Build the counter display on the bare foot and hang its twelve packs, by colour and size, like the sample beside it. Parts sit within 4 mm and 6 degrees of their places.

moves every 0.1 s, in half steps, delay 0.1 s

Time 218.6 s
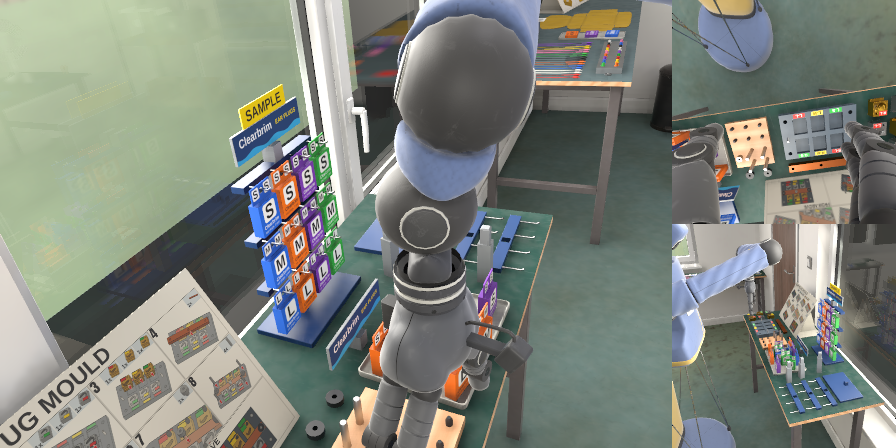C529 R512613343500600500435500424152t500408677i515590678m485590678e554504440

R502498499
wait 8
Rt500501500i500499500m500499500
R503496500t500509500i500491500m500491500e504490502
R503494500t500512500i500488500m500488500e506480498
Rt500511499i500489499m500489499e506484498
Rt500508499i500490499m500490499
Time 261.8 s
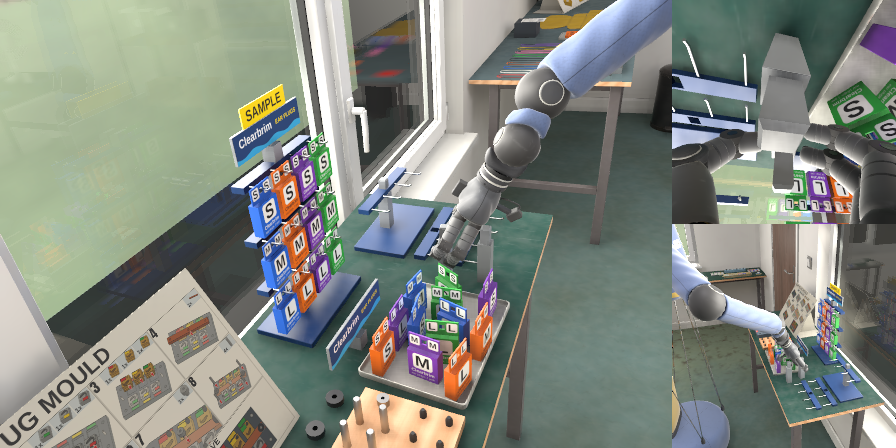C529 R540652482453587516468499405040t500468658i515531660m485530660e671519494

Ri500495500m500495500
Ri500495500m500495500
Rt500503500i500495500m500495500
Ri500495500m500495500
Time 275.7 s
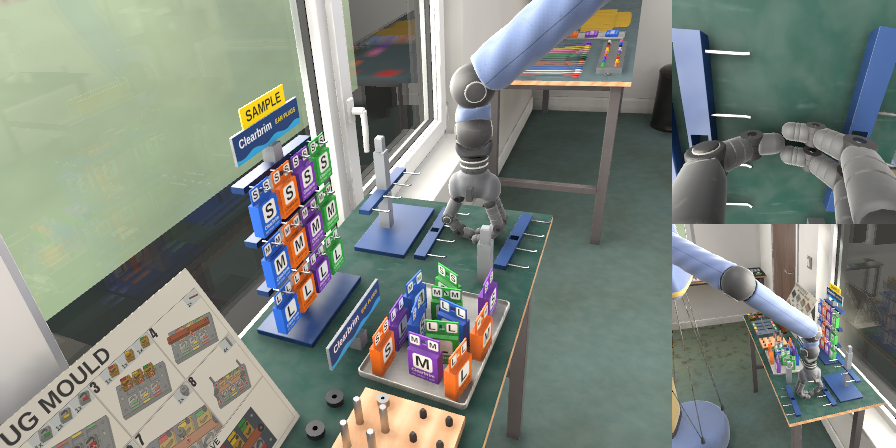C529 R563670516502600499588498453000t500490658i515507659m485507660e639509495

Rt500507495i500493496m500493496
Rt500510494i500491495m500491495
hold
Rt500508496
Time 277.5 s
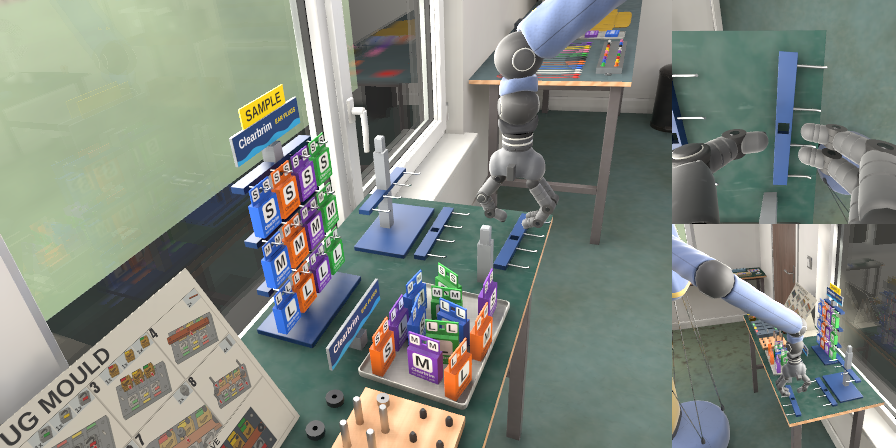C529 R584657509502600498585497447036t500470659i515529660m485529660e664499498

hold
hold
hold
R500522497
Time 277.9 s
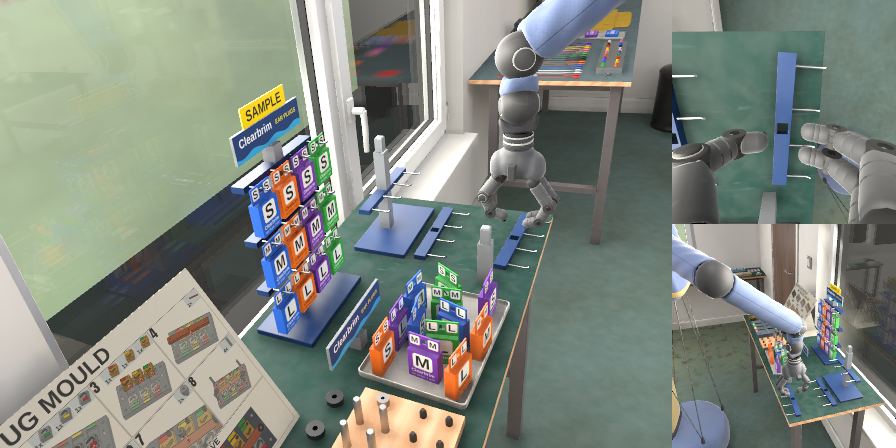C529 R584657509502600498585497447036t500470659i515529660m485529660e664499498

R499546496
R501552494
R500542497
R500524497
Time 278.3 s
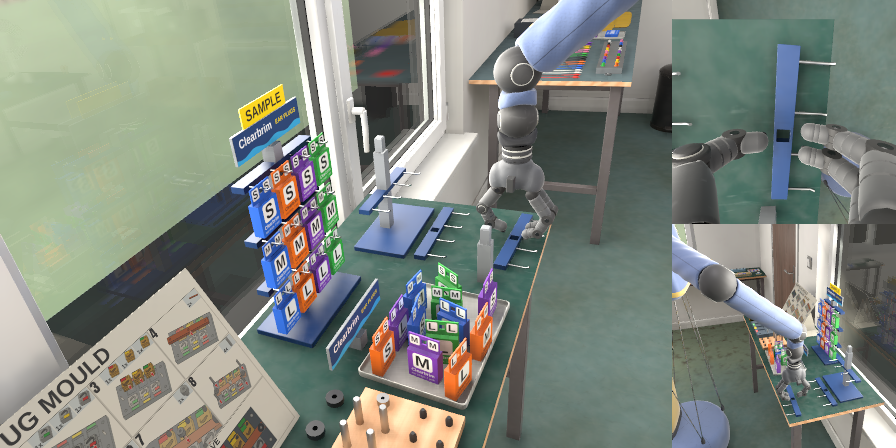C529 R584665508502600498585497447036t500470659i515529660m485529660e661504498

R500504497
hold
hold
hold
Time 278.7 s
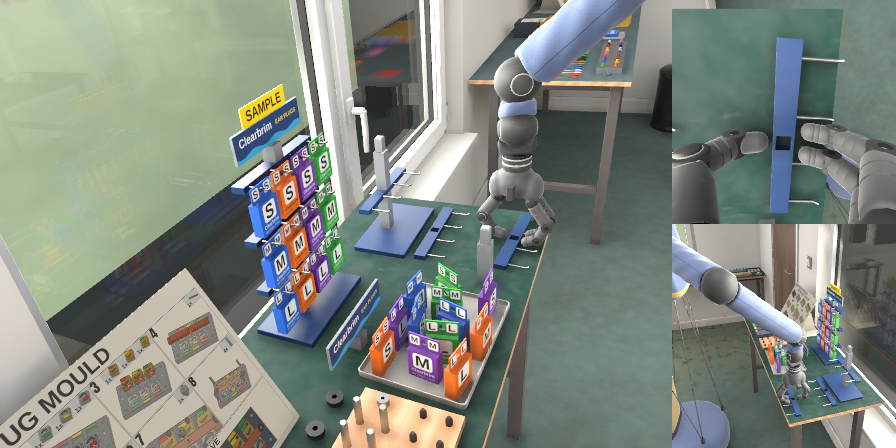C529 R584668508502600498585497447036t500470659i515529660m485529660e660506497

R500500497
R500502497
R500502497
R500500497t500504500i500496500m500495500
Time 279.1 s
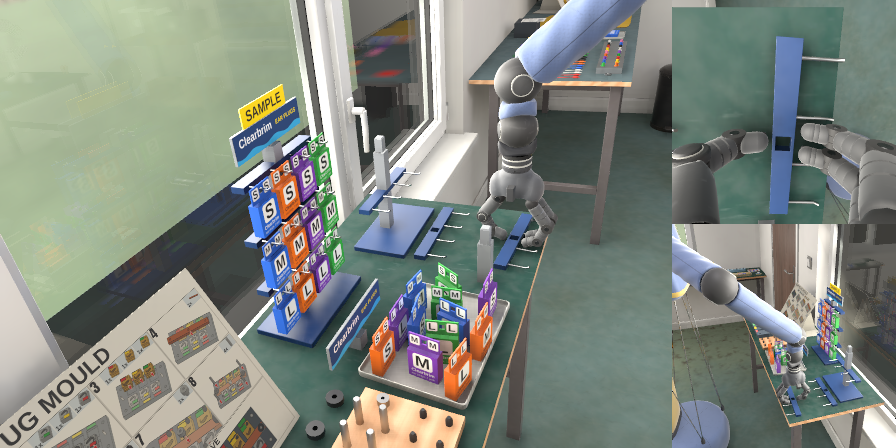C529 R584669508502600498585497447036t500470659i515529660m485529660e659506497

Rt500505500i500495500
Ri500495500m500495500
Rt500503500i500495500m500495500
Rt500502500i500495500m500495500
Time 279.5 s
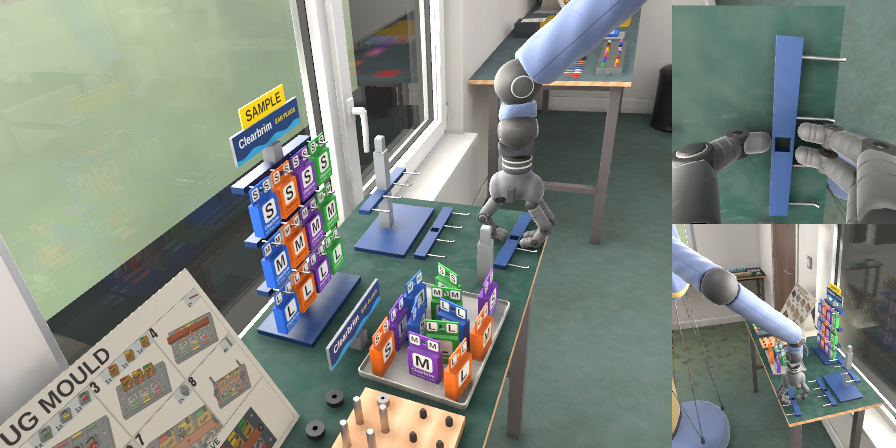C529 R584669508502600498585497447027t500474659i515525660m485524660e659507497

Rt500498500i500495500m500495500
Rt500499500i500499500m500499500
R499500498t500504498i500497498m500497498
Rt500510496i500494497m500494497
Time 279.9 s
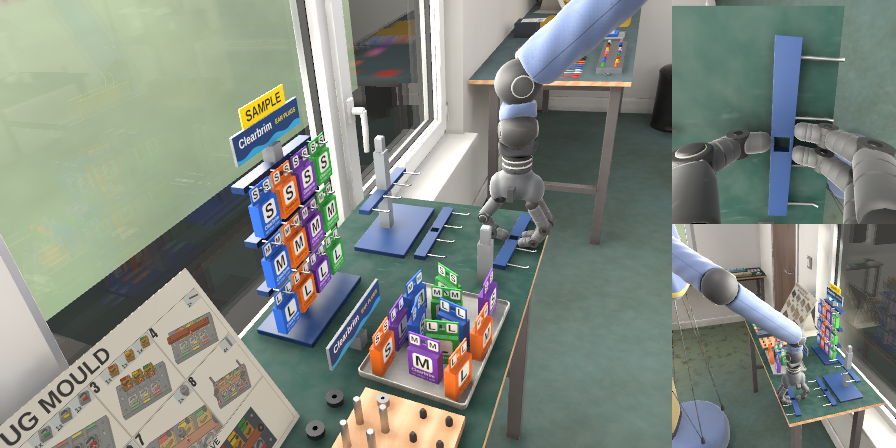C529 R584669508502600498585497447024t500474659i515520660m485520661e659507497

R500500497t500513494i500491495m500491495
Rt500511495
R502500496t500512495i500490496m500489496
R500502497
hold
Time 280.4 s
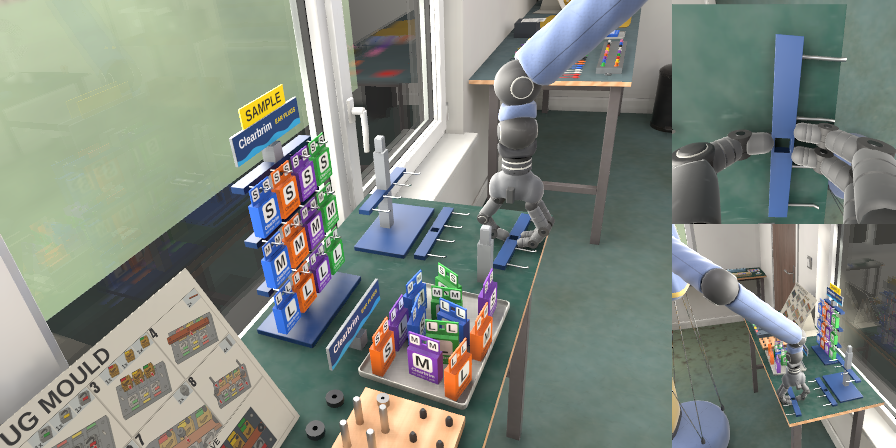C529 R584670508502600498585497447020t500477657i515520659m485520659e659507497

hold
hold
R503494498
R503486498
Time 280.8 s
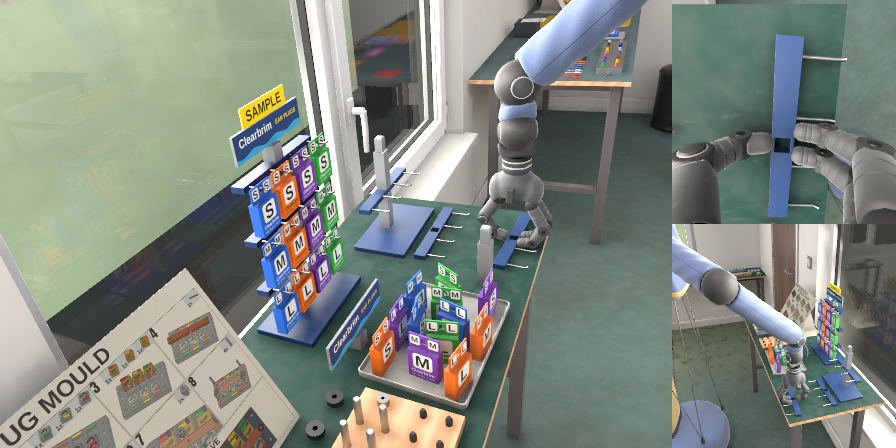C529 R584670508502600498585497447020t500477657i515520659m485519660e659507497

R500474497
R498462497
R500456497
R502458499
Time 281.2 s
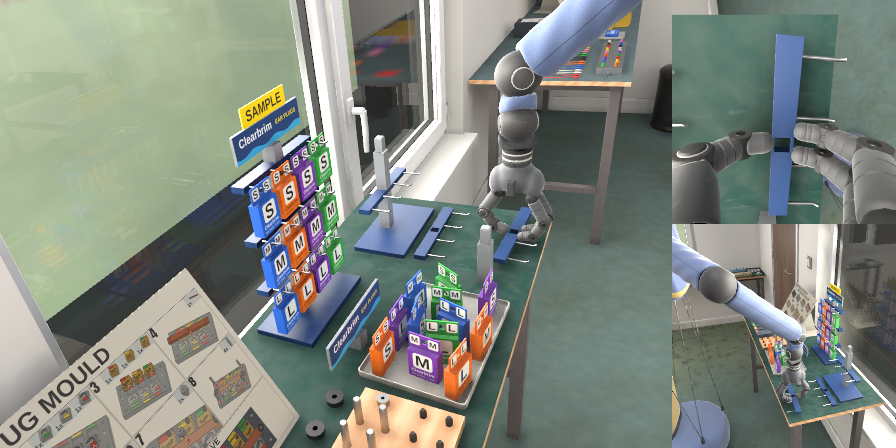C529 R584664508502600498585497447020t500477658i515520660m485519660e661505498

R500472497
hold
hold
hold
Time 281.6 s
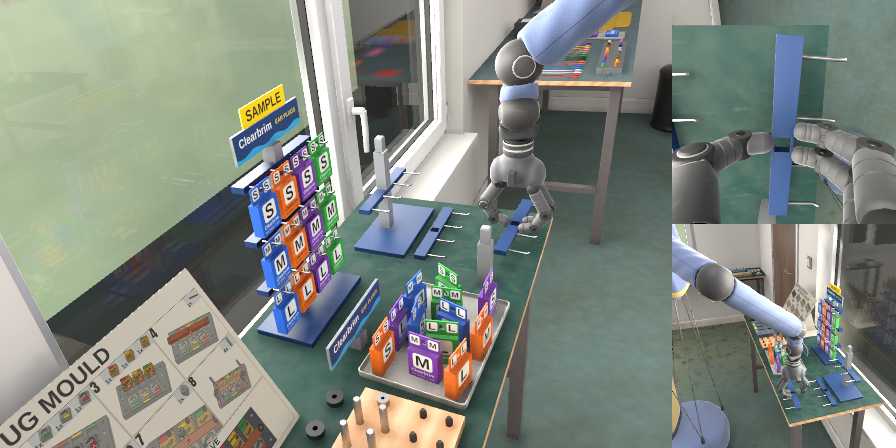C529 R584660508502600498585497447020t500477658i515520660m485519660e663502498

R476472508500498500500
R448446517
R430428523500498500500e451472504
R426424527e445470503
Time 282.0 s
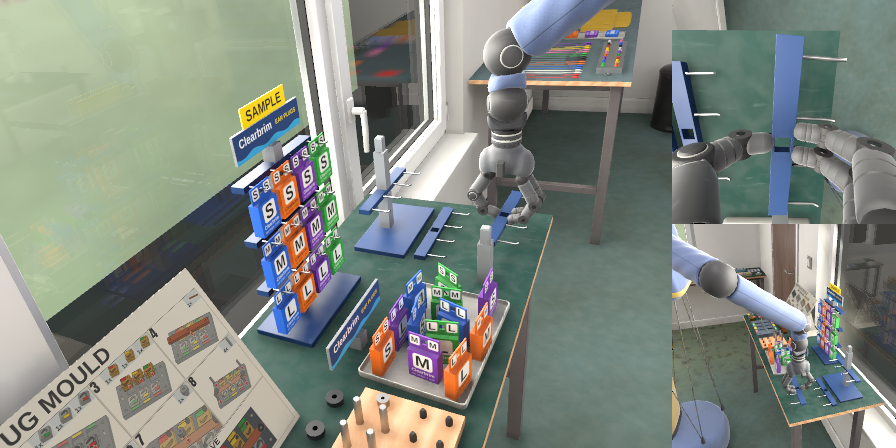C529 R577653511502600498586497448020t500477658i515520660m485519660e660500498

R425422529500498500500e444470501
R424422528
R424422528502498499500
R426424527
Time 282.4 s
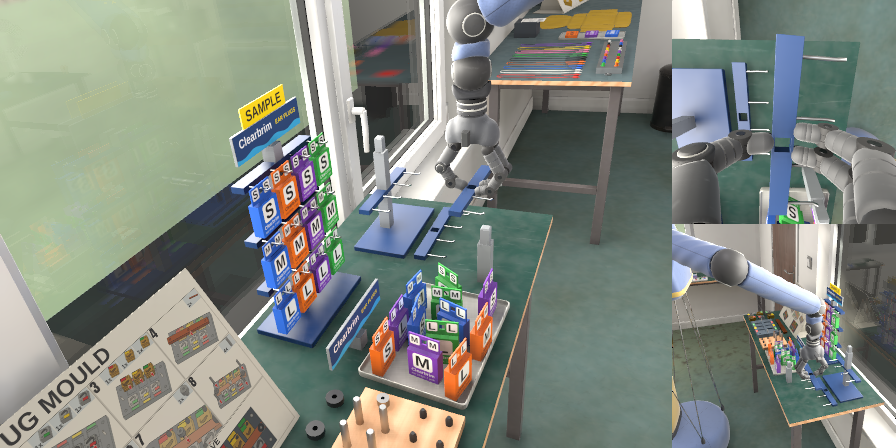C529 R560637518502600498586498449020t500477658i515520660m485519660e650492499

R426422527500498500500
R426422527500498500500
R424422528500498500500
R424424528
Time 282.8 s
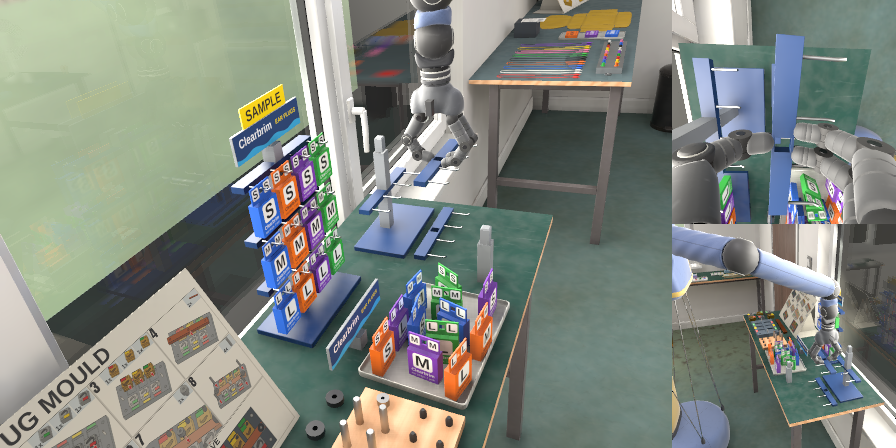C529 R543621524502600498587497451020t500477658i515520660m485519660e637486497

R426422527502498499500
R429428524e416474479
R446456517501498502500e432486480
R468486511t500511495m500489494e453502487
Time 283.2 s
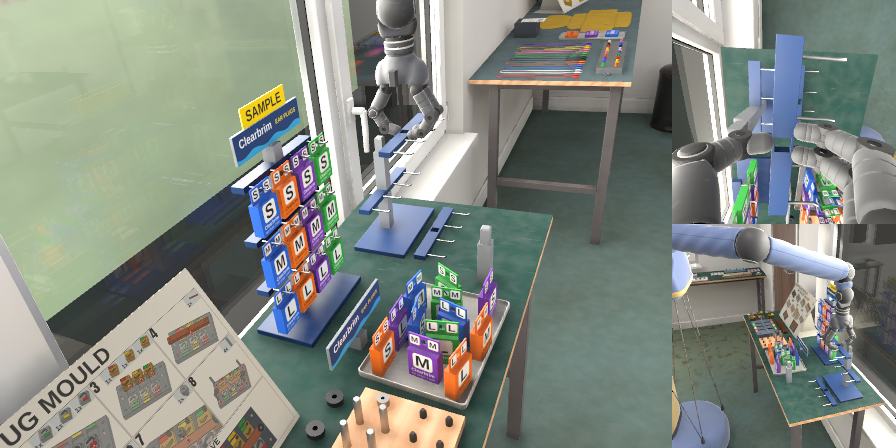C529 R527606530502600498588497452020t500477658i515520660m485519660e621480494

R488502504e473512493
R499502498
hold
hold
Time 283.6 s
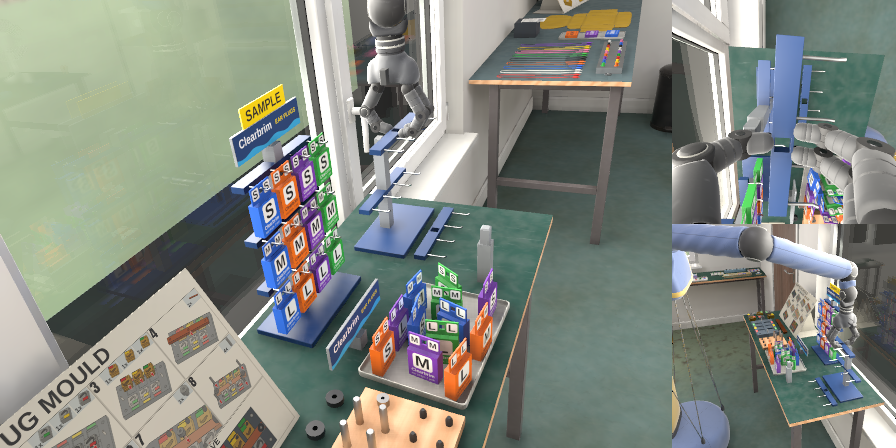C529 R524607532501600498588498452020t500477658i515520660m485519660e617479492

hold
hold
hold
hold
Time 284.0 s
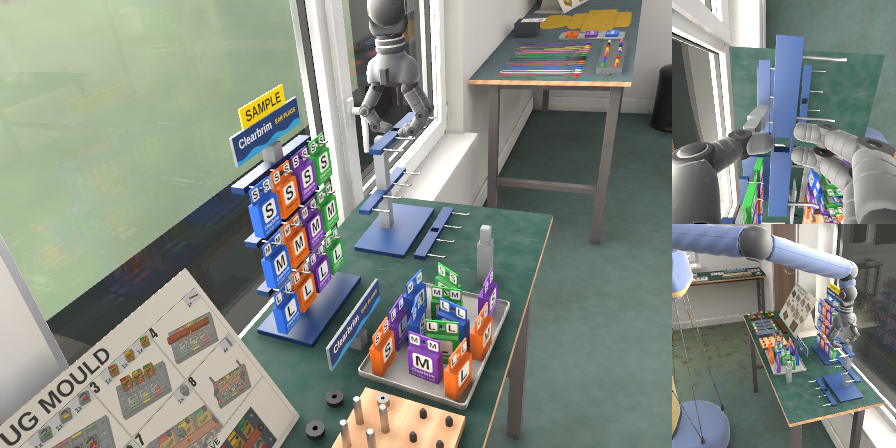C529 R524607531501600498588498452020t500477658i515520660m485519660e617479493

hold
hold
R503496498
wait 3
R481496508500498500500
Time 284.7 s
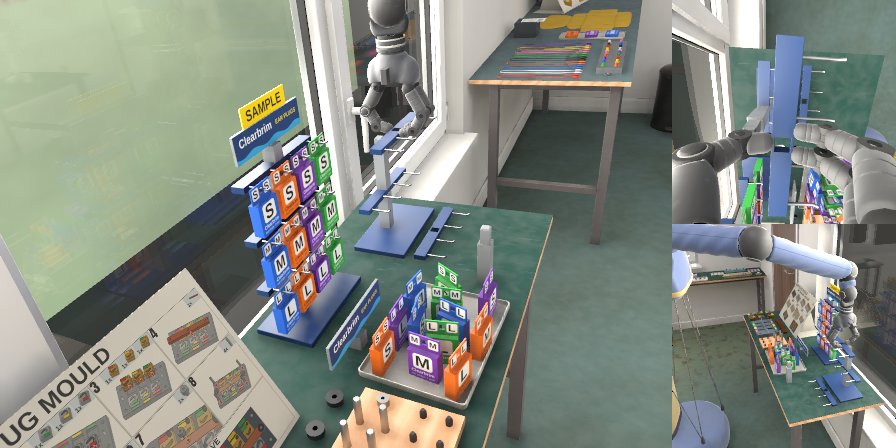C529 R525607532501600498588498452020t500477658i515520660m485519660e617479493

R462498520
R455498520502496499500
R463498517
R481496508
